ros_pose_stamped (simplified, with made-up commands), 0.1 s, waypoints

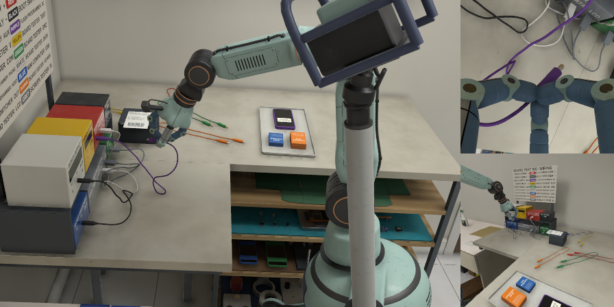R 472 34 1021, 45 -1 -89, 25 -96 14, 1, tips 0 -7 133, 6 4 130, -8 7 133. Base. Camera -29 1102 1683, 24 -83 -51, -95 -31 6
pose: {position: {x: 0.4721, y: 0.0336, z: 1.0207}, orientation: {x: 0.962, y: 0.139, z: 0.230, w: 0.040}}
gripper: {position: 0.0008}
thumb: {thumb_x: 0.0000, thumb_y: -0.0074, thumb_z: 0.1327}
index: {index_x: 0.0060, index_y: 0.0042, index_z: 0.1297}
middle: {middle_x: -0.0076, middle_y: 0.0072, middle_z: 0.1330}
base: {forward: 0.0000, left: 0.0000, turn_left: 0.000}

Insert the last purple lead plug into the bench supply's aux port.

pose: {position: {x: 0.4660, y: 0.1051, z: 1.0201}, orientation: {x: 0.926, y: 0.257, z: 0.274, w: 0.020}}
gripper: {position: 0.0000}
thumb: {thumb_x: 0.0000, thumb_y: 0.0021, thumb_z: 0.1256}
index: {index_x: -0.0019, index_y: -0.0009, index_z: 0.1237}
middle: {middle_x: 0.0030, middle_y: -0.0011, middle_z: 0.1238}
base: {forward: 0.0001, left: -0.0001, turn_left: 0.000}
